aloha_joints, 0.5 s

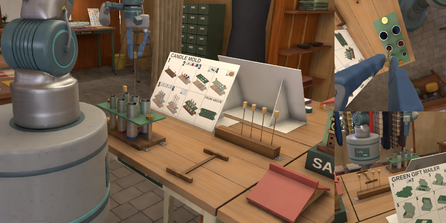R joints -53 23 106 0 52 -21, 339 411 314, -1 -1 -100, -96 27 0, 14. Torso joints 283. Base. Camera 60 -791 522, 31 89 -33, 95 -32 3
[-0.926, 0.403, 1.842, 0.001, 0.902, -0.375, 0.16, 0.283, 0.000, 0.000, 0.000]

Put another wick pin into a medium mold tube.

[-0.929, 0.504, 1.892, 0.002, 0.750, -0.373, 0.13, 0.283, 0.000, 0.000, 0.000]
